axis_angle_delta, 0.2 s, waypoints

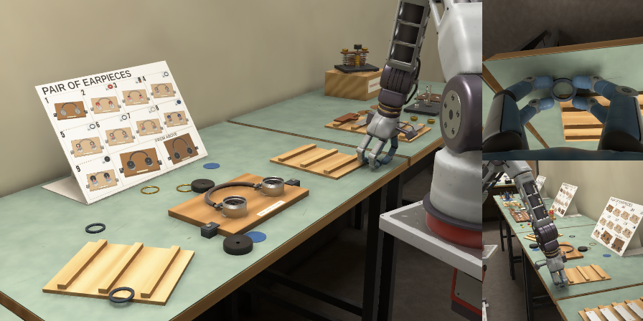R 18 -488 822, 5 -21 -98, 97 24 0, 26, tips 19 -20 131, 18 22 130, -18 22 130, -18 -21 131. Camera 1047 502 1336, -49 -80 -34, -85 53 -2

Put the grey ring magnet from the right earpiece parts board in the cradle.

gripper: 2.6; thumb: 0.0 -0.2 -0.1; index: 0.0 -0.1 -0.1; middle: 0.0 -0.2 -0.1; ring: 0.0 0.1 -0.1
